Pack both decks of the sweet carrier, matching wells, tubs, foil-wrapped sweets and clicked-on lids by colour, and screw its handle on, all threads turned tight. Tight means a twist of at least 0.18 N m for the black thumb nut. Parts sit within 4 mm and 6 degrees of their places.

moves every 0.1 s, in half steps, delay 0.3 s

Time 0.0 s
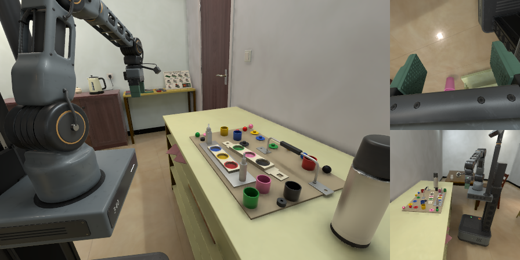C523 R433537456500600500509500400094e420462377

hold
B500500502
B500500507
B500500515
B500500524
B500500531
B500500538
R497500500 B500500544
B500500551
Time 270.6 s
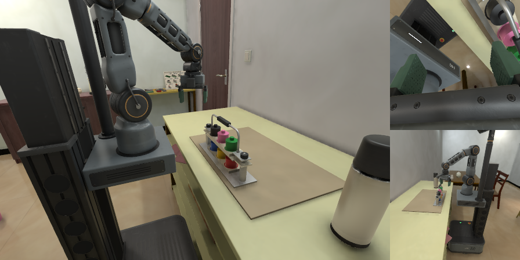C523 R496546446499600498598500480094e438457399

hold
hold
hold
hold
hold
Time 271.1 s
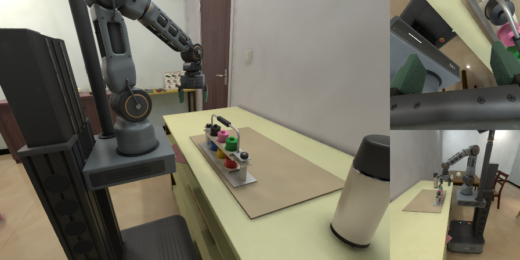C523 R496546446499600498598500480094e438457400

done
